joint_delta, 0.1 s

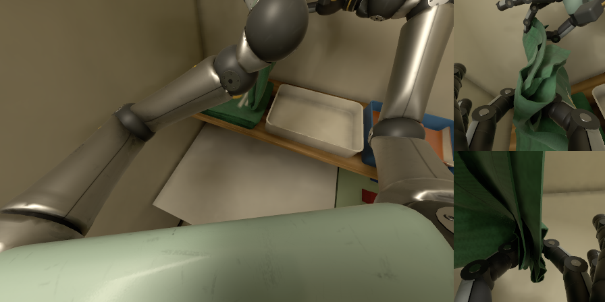R joints 55 40 -1 85 -68 0 59, 729 -269 1508, 71 71 -6, 3 5 100, 1, tips 0 -11 146, 23 78 145, 0 7 148, -23 78 145. L joints 70 -3 -63 112 20 -96 87, 572 -172 1506, 92 -31 -23, -39 -66 -64, 1, tips 0 12 145, 23 -78 145, 0 -7 148, -23 -78 145. Torso joints 942. Base. Head -6 59. Camera 124 -11 1653, 51 -6 -86, -11 -99 0

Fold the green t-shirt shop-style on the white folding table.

R495502504504499502501499t500534477i500500500m500451459r500500500 L503500494501501498506499t500465478i500500500m500548459r500499500 B500500500
